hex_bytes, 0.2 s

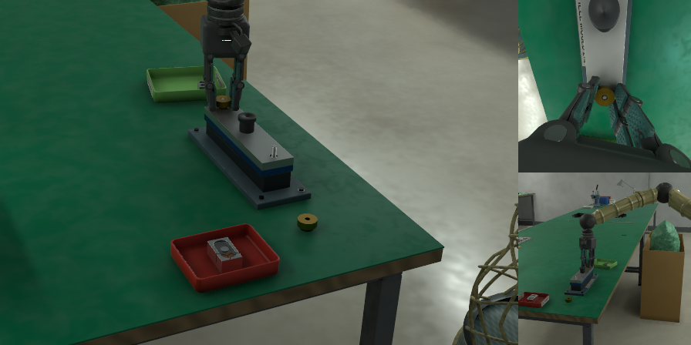R -39 626 1447, 0 100 0, -99 0 -16, 28. Base. Camera 716, 2 47 88, 100 -4 0

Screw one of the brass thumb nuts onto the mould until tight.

8008008008008008009F8800800800
